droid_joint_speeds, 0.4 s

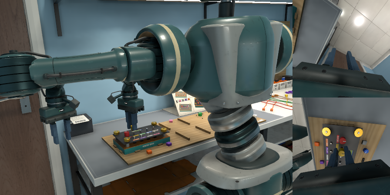R joints 68 -12 -81 72 -114 95 153, 390 150 93, -1 1 -100, 95 32 0, 20. L joints 94 88 -105 112 86 -80 -138, 358 435 124, 0 0 -100, -31 95 0, 35. Torso joints 415. Base. Camera -488 539 448, 86 -45 -24, -48 -88 -6

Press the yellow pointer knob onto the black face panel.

[-0.04, 0.00, -0.04, -0.03, -0.03, -0.05, -0.02, 1.00, 0.00, 0.00, 0.00, 0.00, 0.00, 0.00, 0.00, 0.69, 0.000, 0.000, 0.000, 0.000]
